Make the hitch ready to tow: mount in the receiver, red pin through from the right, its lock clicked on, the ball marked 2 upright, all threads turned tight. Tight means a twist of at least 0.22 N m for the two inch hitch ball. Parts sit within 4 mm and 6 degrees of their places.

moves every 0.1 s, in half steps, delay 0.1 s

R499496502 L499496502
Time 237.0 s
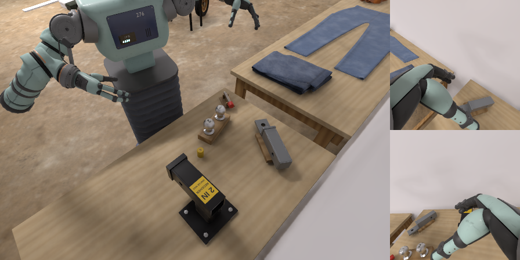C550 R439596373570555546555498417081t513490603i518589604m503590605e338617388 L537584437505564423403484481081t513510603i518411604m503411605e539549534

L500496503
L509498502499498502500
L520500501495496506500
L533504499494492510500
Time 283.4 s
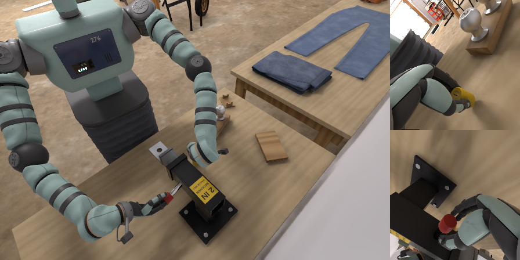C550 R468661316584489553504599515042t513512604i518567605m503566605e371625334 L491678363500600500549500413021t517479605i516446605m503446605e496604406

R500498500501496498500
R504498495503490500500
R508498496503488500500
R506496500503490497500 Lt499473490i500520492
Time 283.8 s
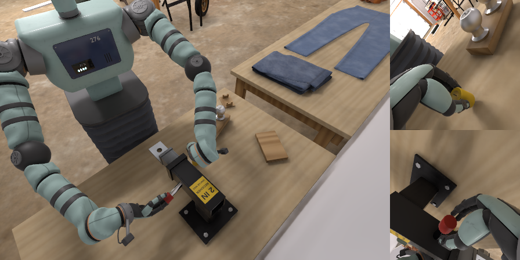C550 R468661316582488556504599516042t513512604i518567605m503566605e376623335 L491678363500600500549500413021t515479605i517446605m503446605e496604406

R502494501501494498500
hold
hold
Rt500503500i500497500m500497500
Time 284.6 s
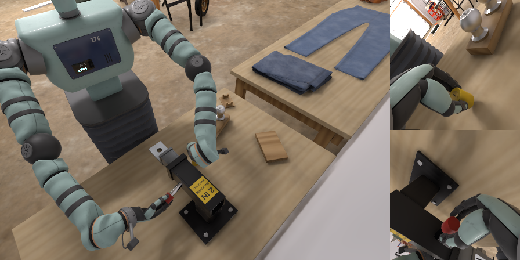C550 R469661315579486560504598518036t513515604i518564605m503563605e384618336 L491678363500600500549500413021t512479604i517446605m503445605e496604406

Ri500495500m500495500
Rt500503500i500495500m500495500
Rt500503500i500495500m500495500
Rt500504500m500495500
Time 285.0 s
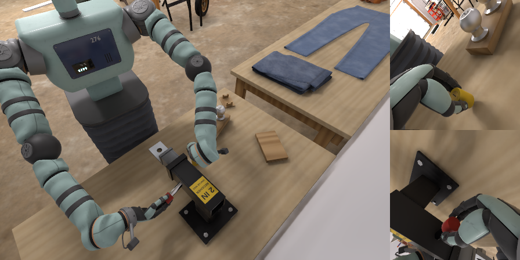C550 R469661315579486560504598518025t513519604i518557606m503557605e384618336 L491678363500600500549500413021t512479604i517446605m503445605e496604406

Rt500499500i500498500m500499500
Rt501510498i499493498m500497499
Rt502520494i499487495m500494497 Lt504474490m500509497
Rt503527490i499483493m500492496
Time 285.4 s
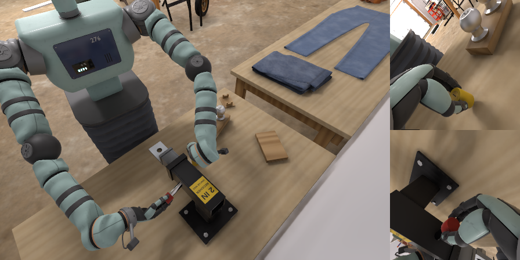C550 R469661315579486560504598518022t513520604i518555606m503555606e384618336 L491678363500600500549500413021t512479604i517446605m503445605e496604406

R495490506495504506500t502525491m501492496
R494486510489508509500t502526491i499483494m501491497
R493484512488510511500t502525491
R493482512488510514500
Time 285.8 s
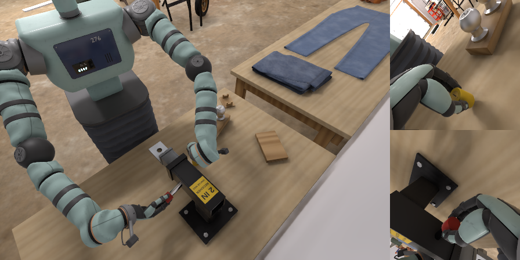C550 R469661315581490558501599515019t513523604i518554605m503554605e377621334 L491678363500600500549500413021t513479604i517446605m503445605e496604406

R500486513491508511500
R506490515
R510494516499500502500
R513496516
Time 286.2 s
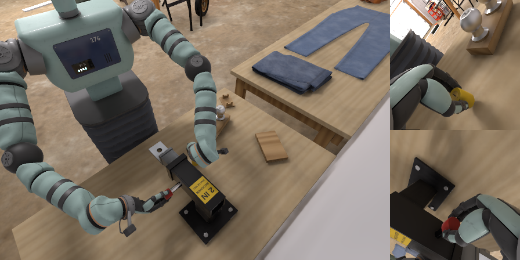C550 R469659317585501553494600508019t513523604i518554605m503554605e370622332 L491678363500600500549500413021t513479604i517446605m503445605e496604406

R517494520
R522494524
R522496526
R521496525
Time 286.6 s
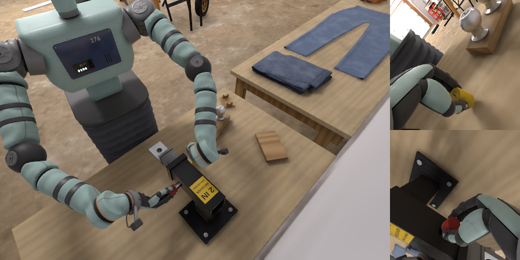C550 R473658321585502553493599507019t513523604i519554605m503554605e373622333 L491678362500600500549500413021t513479604i517446605m503445605e496604406

R511496517
hold
hold
Rt502519494i499486496m500492497
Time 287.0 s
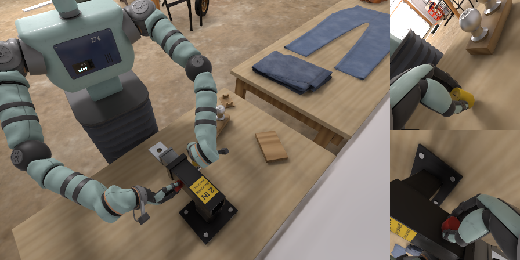C550 R477659324585502553493600507019t513523604i519554605m503554605e375622334 L491678363500600500549500413021t513479604i517446605m503445605e496604406

Rt500507499i499495499m500497499
Rt500499500i500501500m500501500
Rt500499500
R499496504t500499500i500502500m500502500
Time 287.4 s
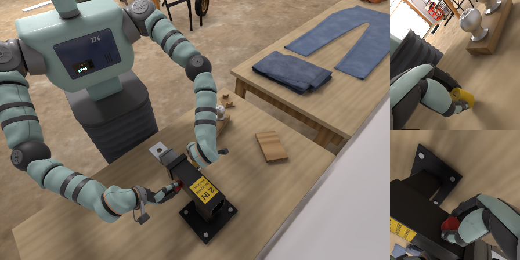C550 R476659324585502553493600507021t513521605i519555606m503555606e375622334 L491678362500600500549500413021t513479604i517446605m503445605e496604406

Rt500498500i500502500m500502500
Rt500496500i500503500m500504500
Rt500497500i500503499
hold
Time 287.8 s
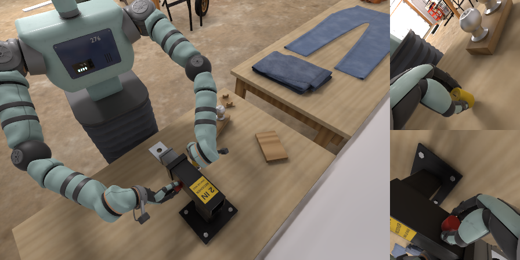C550 R477658324585502553493600507026t513519604i519559606m503558606e375622334 L491678363500600500549500413021t513479604i517446605m503445605e496604406

hold
R497496500t500501500i499500500
R491498492498490499500 Lt502474491m501508497
R483498483500482497500
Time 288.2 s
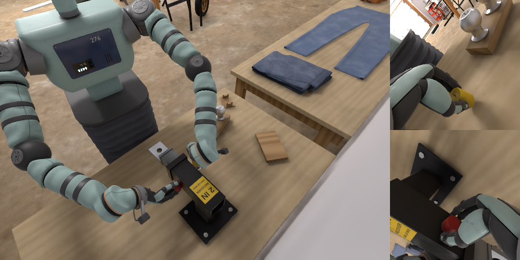C550 R477658324585502553493599507030t513518604i519561605m503560606e375622334 L491678363500600500549500413021t513479604i517446605m503445605e496604406

R481498479500478497500
R481498482500478497500t499503500i500498500m500496500 L500496503497502500500
R489494491t499508500i500492500m500491500 L503492503489506501500
R494494500500496500500t500511500i500489500m500489500 L509486502479512500500
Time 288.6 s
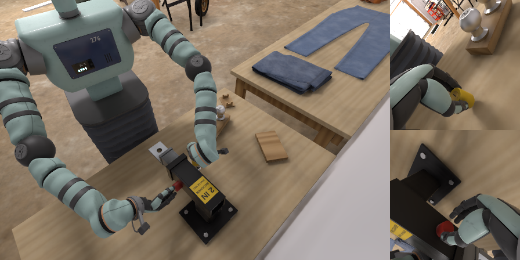C550 R473659320575500566494600506028t513519604i518560605m503559606e383616334 L491678362500600499549499413021t512479604i517446605m504445605e496604407

Rt500507500i500490500m500494499 L514480502465518502500
Rt500504500i500495500m500496499 L517476501454524505500
Rt500501499 L521474500451526509500
Rt501510497i499494498m500495499 L523476498451526511500
